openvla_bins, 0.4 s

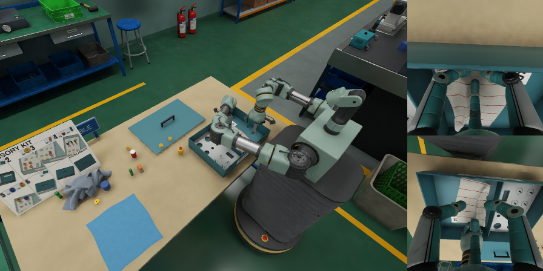R 281 -41 1193, -6 64 77, -94 22 -25, 40, tips 0 -28 146, 24 14 147, -25 14 147. L 134 -42 1405, -6 63 77, 23 -74 63, 20, tips 0 18 146, 16 -9 146, -15 -9 146. Base. Camera 1062, 5 -64 -77

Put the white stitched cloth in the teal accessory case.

128 128 128 128 128 128 72 128 128 128 128 128 128 128 128 128 134 125 131 127 133 133 41 128 128 128 128 129 128 128 128 128 128 128 128
